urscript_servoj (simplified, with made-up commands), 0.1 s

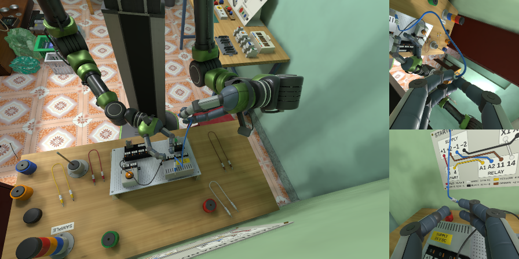R joints -34 -11 94 99 -37 -4, 485 124 211, 86 51 -8, 50 -86 -9, 15, tips 0 -17 145, 12 16 147, -12 16 146. L joints 24 15 114 103 -92 148, 495 169 458, 2 -87 -48, 37 -44 82, 0, tips 0 7 145, 12 -8 146, -12 0 143. Torso joints 715. Base. Camera 733 119 801, -49 16 -86, 9 99 13
right: servoj([-0.5995, -0.1933, 1.6451, 1.7228, -0.6425, -0.0747])
right: rq_move(224)
right: set_thumb([0.000, -0.017, 0.145])
right: set_index([0.012, 0.016, 0.147])
right: set_middle([-0.012, 0.016, 0.146])
left: servoj([0.4275, 0.2543, 1.9957, 1.7974, -1.6054, 2.5918])
left: rq_move(255)
left: set_thumb([0.000, 0.007, 0.145])
left: set_index([0.012, -0.008, 0.146])
left: set_middle([-0.012, 0.000, 0.143])
set_torso([0.715])
set_base([0.000, 0.000, 0.0000])

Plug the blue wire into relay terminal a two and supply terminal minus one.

right: servoj([-0.6399, -0.1880, 1.6150, 1.8295, -0.5739, -0.1741])
right: set_middle([-0.012, 0.015, 0.147])
left: set_thumb([0.000, -0.006, 0.138])
left: set_index([0.012, 0.012, 0.135])
left: set_middle([-0.012, 0.006, 0.139])
set_base([0.000, 0.000, 0.0001])
